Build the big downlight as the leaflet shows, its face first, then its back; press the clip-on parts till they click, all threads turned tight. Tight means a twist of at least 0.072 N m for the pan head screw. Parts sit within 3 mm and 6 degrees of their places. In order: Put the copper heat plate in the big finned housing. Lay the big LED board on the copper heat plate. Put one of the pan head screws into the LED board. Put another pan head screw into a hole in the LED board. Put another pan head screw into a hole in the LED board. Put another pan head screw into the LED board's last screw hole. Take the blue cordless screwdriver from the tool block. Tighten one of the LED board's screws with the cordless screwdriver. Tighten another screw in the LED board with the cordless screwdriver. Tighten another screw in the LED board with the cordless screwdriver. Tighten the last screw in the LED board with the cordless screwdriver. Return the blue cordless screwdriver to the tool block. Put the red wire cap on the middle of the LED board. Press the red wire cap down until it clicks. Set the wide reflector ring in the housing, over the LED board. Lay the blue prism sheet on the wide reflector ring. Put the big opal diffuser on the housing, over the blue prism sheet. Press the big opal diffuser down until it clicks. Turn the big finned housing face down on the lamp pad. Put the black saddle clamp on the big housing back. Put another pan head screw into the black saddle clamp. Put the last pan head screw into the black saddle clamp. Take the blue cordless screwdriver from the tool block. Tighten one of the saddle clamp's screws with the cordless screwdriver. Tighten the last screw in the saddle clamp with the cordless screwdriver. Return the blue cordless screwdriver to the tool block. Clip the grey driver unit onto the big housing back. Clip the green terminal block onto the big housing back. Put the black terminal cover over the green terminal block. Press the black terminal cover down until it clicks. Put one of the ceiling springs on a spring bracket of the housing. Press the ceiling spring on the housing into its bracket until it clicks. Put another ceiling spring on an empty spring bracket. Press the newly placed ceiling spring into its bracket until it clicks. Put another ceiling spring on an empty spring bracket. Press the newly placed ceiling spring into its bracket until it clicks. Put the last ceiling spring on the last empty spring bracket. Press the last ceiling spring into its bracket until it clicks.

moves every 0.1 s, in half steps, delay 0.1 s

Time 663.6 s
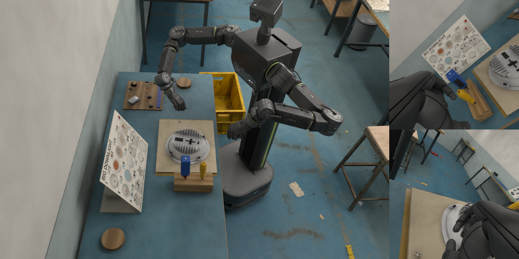C546 R492820591507600497574493433005t514526590i515552591m505536562r492534555l482532550e488753673 L556767495500600500599500511025t513487605i513435605m505464563r492466555l482467550e652739497

R500504503504546493500t500499500m500500501l500500501e504490524
R500506503503546494500i499502501l500500501
R501508504504546493500
R501510504504546493500
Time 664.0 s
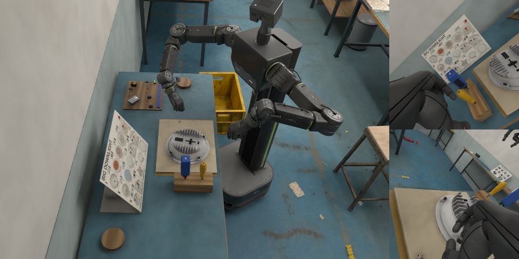C546 R492821591510600498553493416006t514526590i515553592m505536563r492534556l482533550e489751677 L556767495500600500599500511025t513487605i513435605m505464563r492466555l482467550e652739497

R501510504503546492500
R501510504501546493500
R501512504501546493500
R501514504501548493500e501486510
